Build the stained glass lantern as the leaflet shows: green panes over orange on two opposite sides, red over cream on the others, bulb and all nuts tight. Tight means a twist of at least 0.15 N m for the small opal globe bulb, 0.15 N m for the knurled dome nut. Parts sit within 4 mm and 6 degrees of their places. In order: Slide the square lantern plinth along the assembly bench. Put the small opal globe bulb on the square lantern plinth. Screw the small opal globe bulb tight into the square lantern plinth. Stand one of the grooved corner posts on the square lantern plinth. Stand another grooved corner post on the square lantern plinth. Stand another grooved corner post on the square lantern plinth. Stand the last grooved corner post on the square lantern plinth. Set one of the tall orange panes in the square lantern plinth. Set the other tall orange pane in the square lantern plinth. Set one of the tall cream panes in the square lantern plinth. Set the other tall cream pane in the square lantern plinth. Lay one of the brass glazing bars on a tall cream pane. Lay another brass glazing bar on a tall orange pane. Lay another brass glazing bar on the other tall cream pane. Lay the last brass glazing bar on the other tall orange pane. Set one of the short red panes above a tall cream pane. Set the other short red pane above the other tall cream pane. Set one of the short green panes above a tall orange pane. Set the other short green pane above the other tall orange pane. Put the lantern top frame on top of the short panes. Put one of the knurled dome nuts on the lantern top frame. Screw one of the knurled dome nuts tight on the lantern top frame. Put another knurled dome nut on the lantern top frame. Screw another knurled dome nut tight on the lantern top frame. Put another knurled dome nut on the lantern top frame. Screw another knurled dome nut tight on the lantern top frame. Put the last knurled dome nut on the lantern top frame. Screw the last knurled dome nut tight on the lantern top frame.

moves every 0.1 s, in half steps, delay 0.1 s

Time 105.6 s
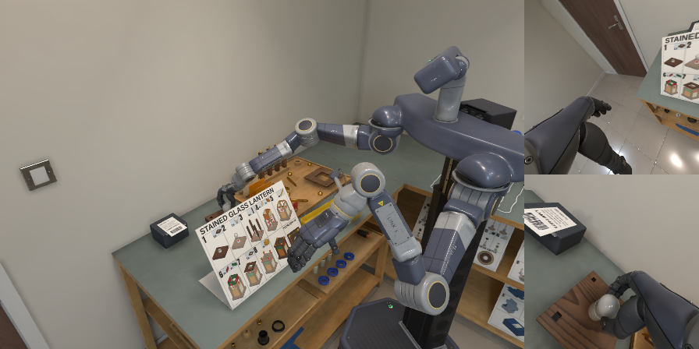C529 R451718564500600500423500563036t514521624i524573625m505572625r490542557l478541552e540637574 L524650410500600500597500526096t515512623i521394624m504394625r487393622l472396602e586662391

R503498498498476501500t500498500i500502500m500502500r500499501e509492516
R503498498500464500500t500497500i500504500m500503500
R503498501500458500500t500497500m500503500
R503498501500458500500i500501500
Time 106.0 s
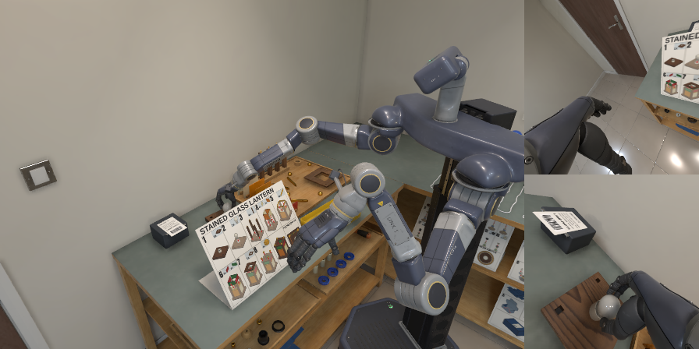C529 R450718564500600500413500549041t514519624i524575625m505575625r490541558l478540552e542635578 L524650409500600500597500526096t515512623i521394624m504394625r487393622l472396602e586662390

R503498501500456500500t500498500i500501500r500500503l501500502
R504498499500456500500t501505500i500497500m501496500r500499509l501499507
R503498501498466501500i500496500
R503498501498480501500t501505500m501495500
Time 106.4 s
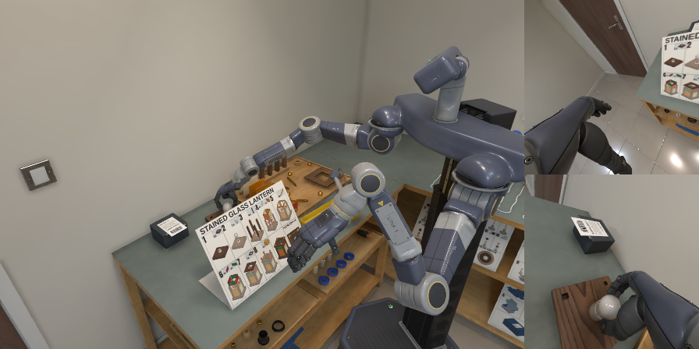C529 R451718564501600500402501517044t514517624i524577625m505576625r490540561l479540555e546638584 L524650409500600500597500526096t515512623i521394624m504394625r487393622l472396602e586662390

Rt500499500i500496500m501500500
R502498499501504502500t500502499i500500501m500499499
R502498499500518500500t500507499i500498500m500497499r500501498l500500499e488486486
R503498498500528500500t500511498i499498499m499495499r500500497l500500497
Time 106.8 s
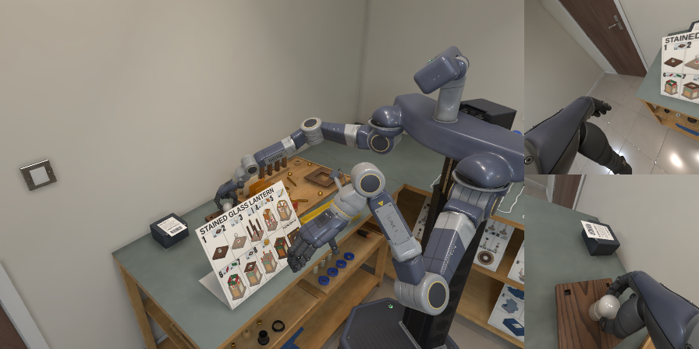C529 R450718564500600500401500510039t515519624i524573625m507574625r490540566l479539559e547640585 L524650410500600500597500526096t515512623i521394624m504394625r487393622l472396602e586662390

R504498499500542500500t501508499m500496499l501500497
R502498499500554500500t502508499i499497499m500495499r500500497
R502496499500554500500t504508499i499495499r500500497l501501498
R502496496500546500500t505510499i500495500m500495499l500500498e473494458
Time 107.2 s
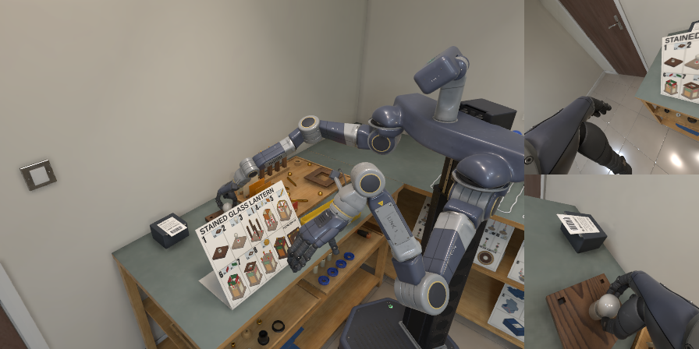C529 R451718564500600499408501540037t512522624i523574625m506573625r491540563l479539557e544636581 L524650410500600500597500526096t515512623i521394624m504394625r487393622l472396602e586662391

R501498497502534499500t505511499i500495500r500500497l500500498
R502498496500522500500t507511498l500500498
R502498496500510500500t508512498r500500497l500501498
R501498494500504500500t509512498l500501498
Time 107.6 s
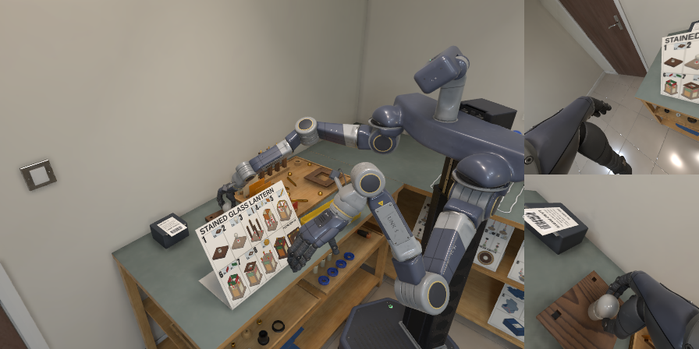C529 R451718565500600500422500562036t511521624i524573625m506572625r491540560l479539554e540635575 L524650410500600500597500526096t515512623i521394624m504394625r487393622l472396602e586662391

hold
Rt510512498i498494499m499496499r499501498l500501499
Rt504509498i499496499m500497499r500501499
R502498499500494500500t500503500i500499500m500499500
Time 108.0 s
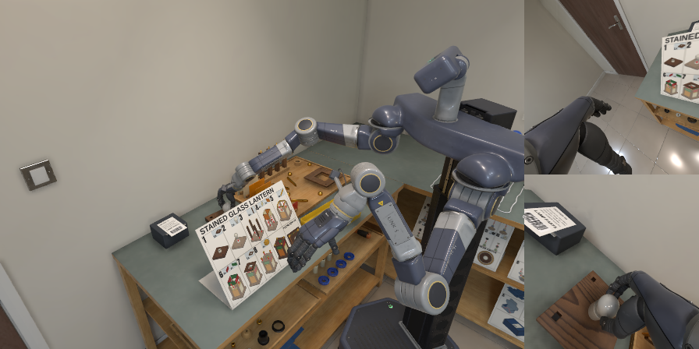C529 R451718564500600500423500564036t515521624i524573626m506572625r490540558l479541552e540636574 L524650410500600500597500526096t515512623i521394624m504394625r487393622l472396602e586662391

R502498499500488500500t497499500i501501500m501501500r500499501l500499501
R502498499500476500500t497498500i500502500m501502500r500499501
R503500498500462500500t498497500i500504500m500503500
R504500499500458500500t499496500i500505500m500504500
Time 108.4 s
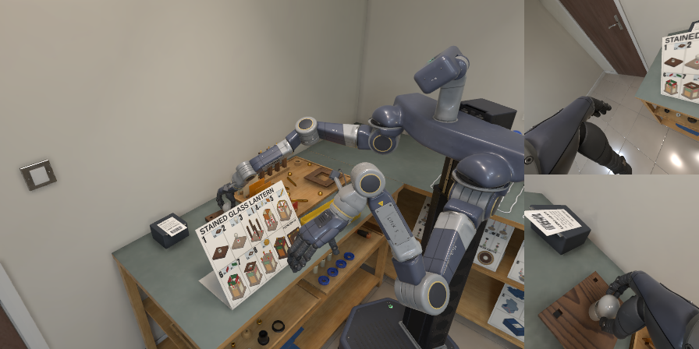C529 R450718564500600500417500556039t514519625i525574626m506574625r491540558l478540552e541636576 L524650409500600500597500526096t515512623i521394624m504394625r487393622l472396602e586662390

R503498501500458500500
R503498501498456501500t500498500i500501500r500500503l500500502e516510523
R502498499498456501500t502506500i499495500m500495500r499501508l501499507
R502496499500466500500m500495500
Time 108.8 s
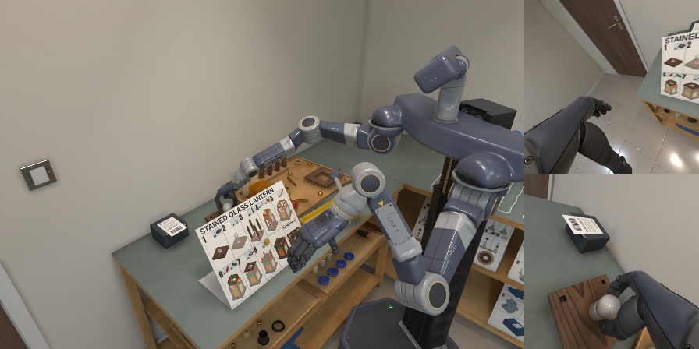C529 R451718564500600500403500526047t513516625i525578626m506578625r491540559l478540553e545637583 L524650409500600500597500526096t515512623i521394624m504394625r487393622l472396602e586662390

R503496501500480500500t501506500i499494500m500495500
R503498501t500502500i500499500m500499500r500500501
R503498501500504500500t500506499i500498499m500498499r500500499l500500499
R504498499500516500500t500510498i500497499m500496499r500500497l500500497
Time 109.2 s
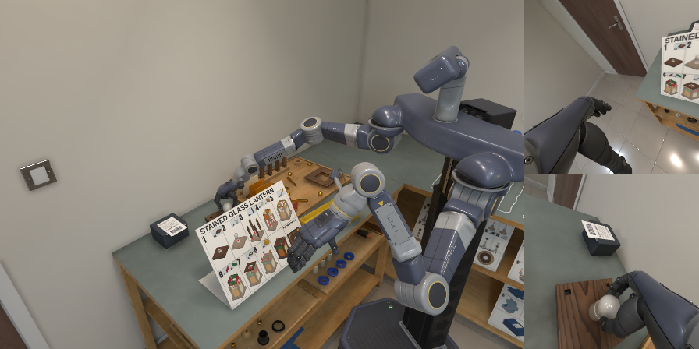C529 R450718564500600500400500509038t515520625i524573626m506574626r490541566l479539559e547639585 L524650410500600500597500526096t515512623i521394624m504394625r487393622l472396602e586662391

R503498501501526502500t500511497i499496499m500495498
R503498501501530502500t501511497i499494499m500493498r500500497l501500497
R502498499500532500500t502511498r500500497e480488475
R502498499500532500500l501501498
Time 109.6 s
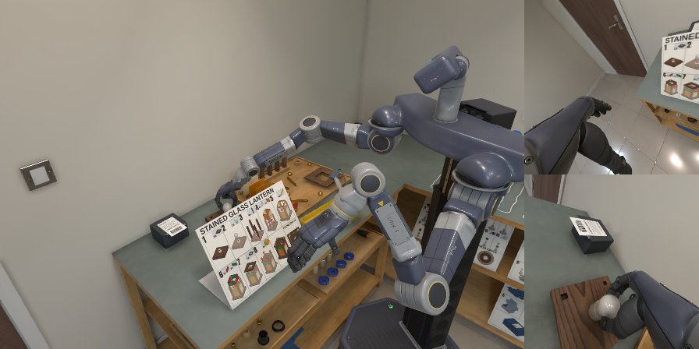C529 R451718564500600500403500522037t514521624i524573625m506573625r490540563l479539557e546637583 L524650409500600500597500526096t515512623i521394624m504394625r487393622l472396602e586662390

R502496499500532500500r500500497l500500498
R503498498500536500500
R502498496500540500500t506512498m499496499r500501497l500500498
R502498496500534500500
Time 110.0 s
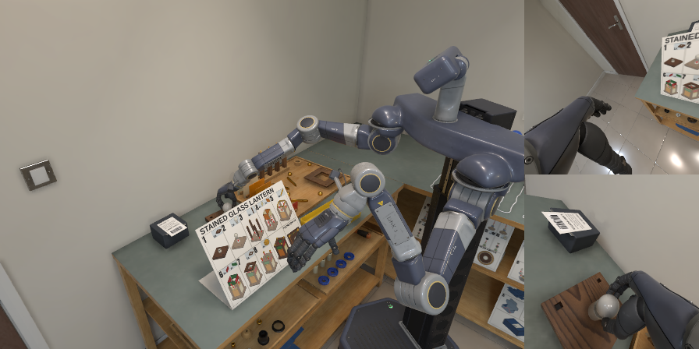C529 R451718565500600500413500549035t511522624i524572625m507572625r490540560l479539554e542636578 L524650410500600500597500526096t515512623i521394624m504394625r487393622l472396602e586662391

R501498494500522500500t509512498r500501498l500501498
hold
Rt511512498i499494499r500501498l500501499
hold
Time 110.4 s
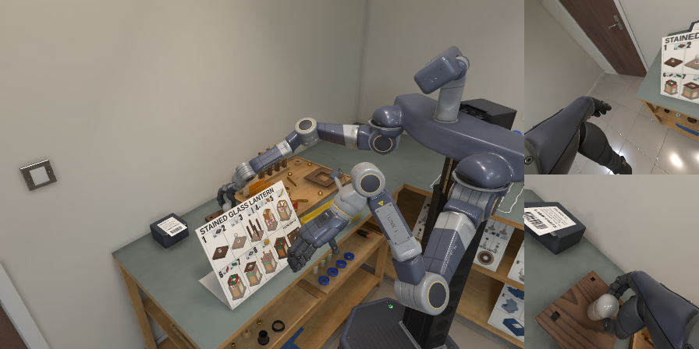C529 R451718565500600500422500563035t510522624i524573625m506570624r490541557l478540552e540636575 L524650410500600500597500526096t515512623i521394624m504394625r487393622l472396602e586662391

hold
R502498499500500500500
hold
hold
Rt509512498i498493499m500500501r499501500l500501500
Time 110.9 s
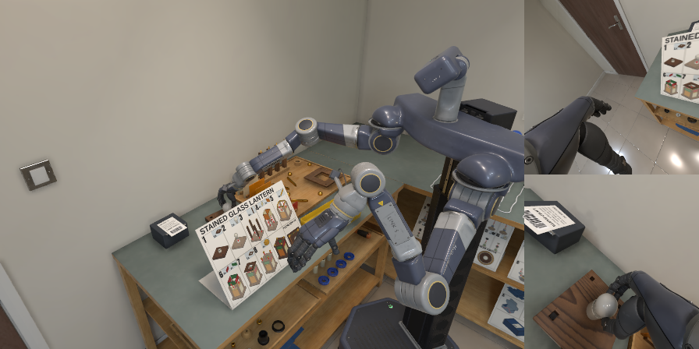C529 R451718565500600500422500563034t512522624i524573625m506569624r490542556l478541551e540636575 L525650410500600500597500526096t515512623i521394624m504394625r487393622l472396602e586662391

Rt508510498i498494499
R499498491498496501500t503504500i500498500m500499500r500501500
R498498489498490501500t500499500i501501500m500500499r501499500l500499500
R498498489498478501500t500498500i501502500m500502499
R499498488500466500500t501497500i500503500m500504500
R503498493500460500500t501497500i500504500m500504500
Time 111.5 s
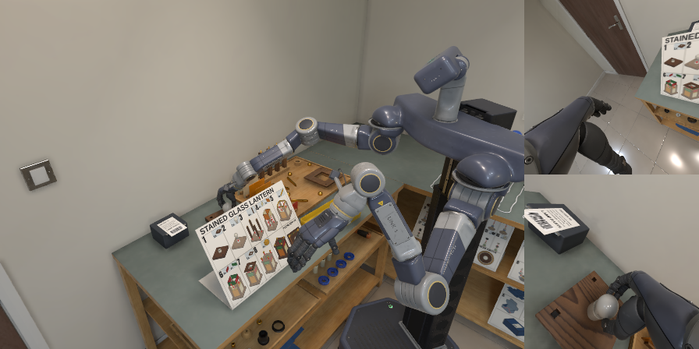C529 R451718565500600500417500556038t511519624i524574625m506571624r490542556l478541551e541636577 L524650410500600500597500526096t515512623i521394624m504394625r487393622l472396602e586662391

R503498498500458500500i500502500
R503498501500456500500e515508521
R504498499499454498500t503504500i500498500m501499501r500499507l501498507
R503496501498462501500t503506500i500495500m501497501r499499510l501498509
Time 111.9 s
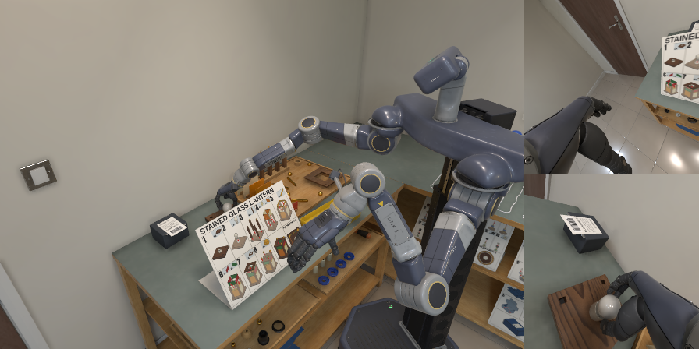C529 R450718564500600500404500528044t512517624i524577625m506575624r491542556l478541551e545637582 L524650409500600500597500526096t515512623i521394624m504394625r487393622l472396602e586662390

R503498501498476501500m501501500l501499507
Rt501500500i500495500m500502500
R502498499500504500500t500503500i499500500m500497499
R502498499501516502500t500507499i499498499m500494499r500500497l500500498
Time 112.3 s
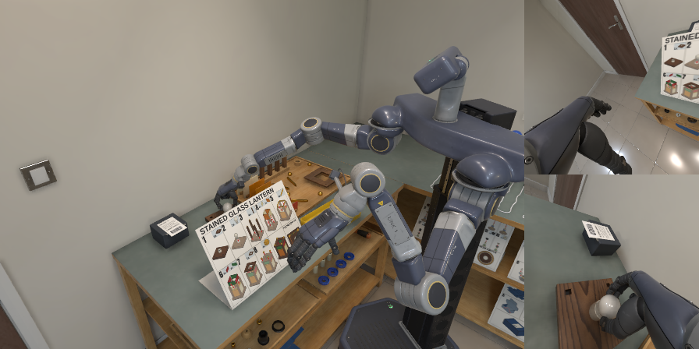C529 R451718564500600500400500508039t515520624i524573625m507576625r490540566l479539559e547640585 L524650410500600500597500526096t515512623i521394624m504394625r487393622l472396602e586662390

R503498501501526502500t500505500i499500500m500496500l501500497
R503498501500540500500t501505500i500499500e480482475
R504498499500552500500t502507499i500498500m499497499r500500497l501501497
R502498496500554500500t502507499i500496499
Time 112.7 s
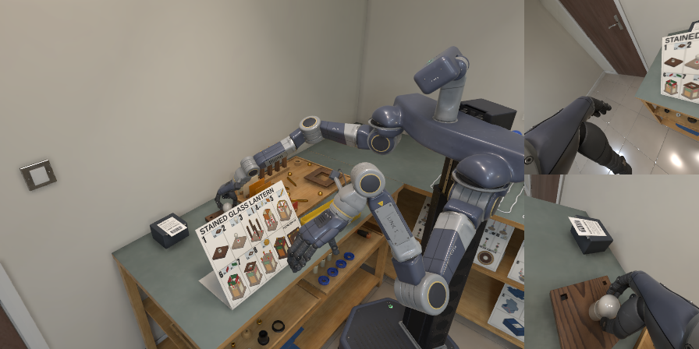C529 R451718564500600500404500528038t514521624i524574626m507573625r490540563l479539557e545637583 L524650410500600500597500526096t515512623i521394624m504394625r487393622l472396602e586662390

R501498497500548500500t502508498i499495499m500496499r500500497l500500498
R501498497500536500500t504509498r500501497l500500498
R502498496500524500500t505511498l500500498
R502498496500512500500t507511498r500501497l500501498
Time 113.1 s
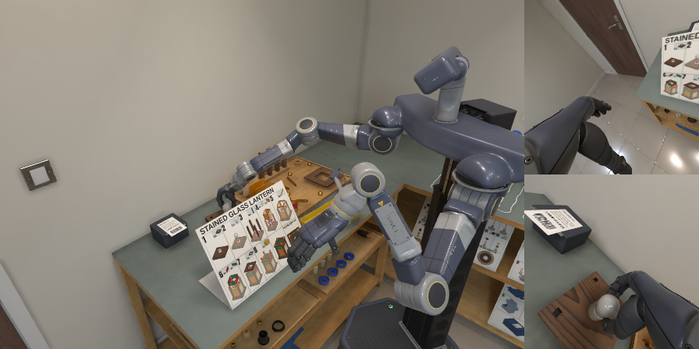C529 R451718564500600500419500559037t510521624i524573625m506573625r490541560l479539554e541636576 L524650410500600500597500526096t515512623i521394624m504394625r487393622l472396602e586662391

Rl500501498
R502498499500502500500
Rr500501499l500501499
R502498499500500500500t503508499
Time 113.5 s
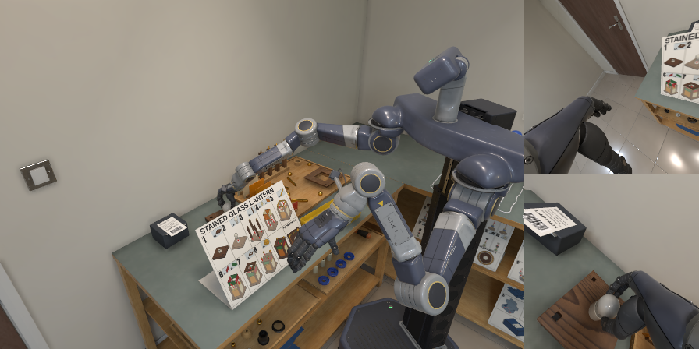C529 R451718564500600500423500563036t513521624i524573625m506573625r490541557l478541552e540637574 L524650410500600500597500526096t515512623i521394624m504394625r487393622l472396602e586662390

R502498499500496500500t501504500i500498500m500498500
R502498499500490500500t500499500i500501500m500501500r500499500l500499500e500494500
R503498498500478500500t500498500i500502500m500502500
R503498498500466500500t500497500i500503500m500503500
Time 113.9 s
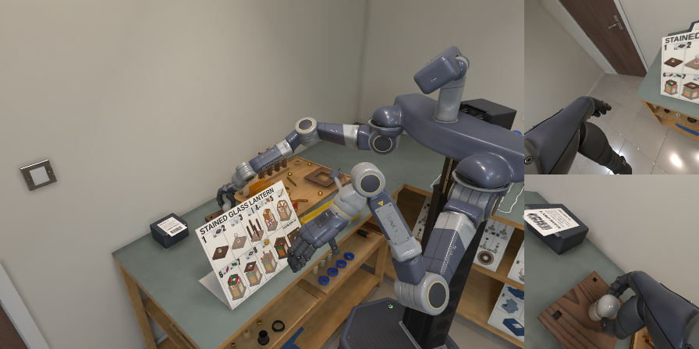C529 R450718564500600500419500559039t513520624i524574625m506574625r490542557l478541551e540636575 L524650410500600500597500526096t515512623i521394624m504394625r487393622l472396602e586662391

R503498501500460500500t500497500i500504500m500503500
R504498502500458500500i500502500r500500501l501500501
R504498502500456500500t501498500i500501500r500500503l501500503
R503498501500454500500t502503500i500498500m500497500r500499509l501499508
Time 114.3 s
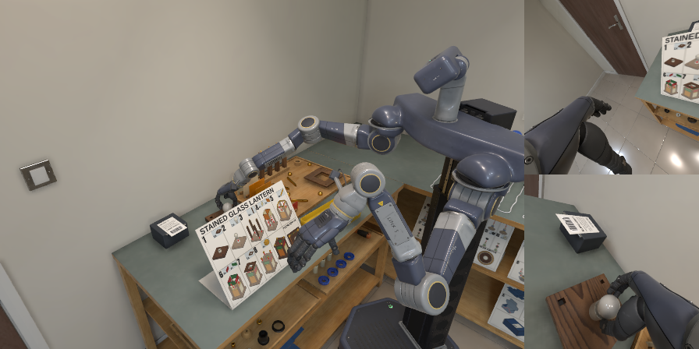C529 R451718564500600500405500532045t513517624i524577625m506577625r490541557l478540552e544637581 L524650409500600500597500526096t515512623i521394624m504394625r487393622l472396602e586662390

R502498499498464501500t502506500i500495500m500495500e512514514
R502498499498478501500t501505500m500495500
Rt500504500i500495500m500499500
R504498499500502500500i500499500m500498499
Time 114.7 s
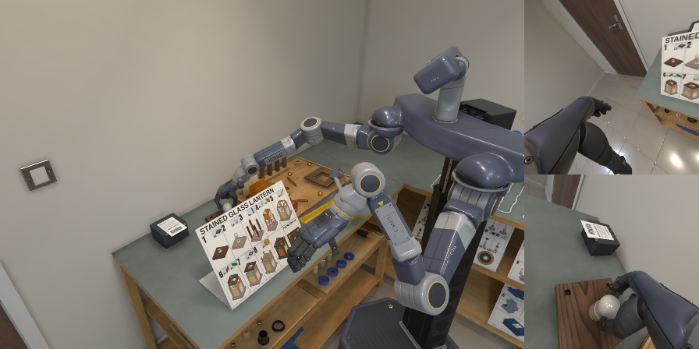C529 R450718564500600499400500509038t515520624i524573625m506574626r490540566l479539559e547639585 L524650410500600500597500526096t515512623i521394624m504394625r487393622l472396602e586662390

R504498499501514502500t500507499i500498500m500496499r500501498l500500498
R503498501500526500500t500511498i499496499m500494498r500500497
R503498501500540500500r500500497l501500497
R502498499502552499500t502512498i499494499m500493498r500500497
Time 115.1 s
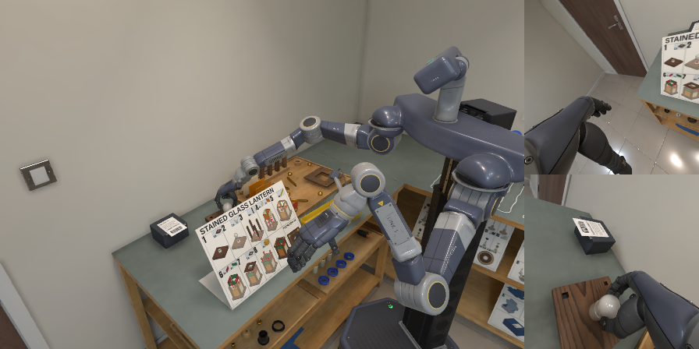C529 R451718564500600499403500523036t514521624i524573625m506573625r490540564l479539558e546638584 L524650409500600500597500526096t515512623i521394624m504394625r487393622l472396602e586662390

R502496499502554499500r500500497l501501498e472486456
R502496496500550500500t505511498r500500497l500500498
R502496496501536502500r500500497l500500498
R502498496500524500500t508512498l500500498
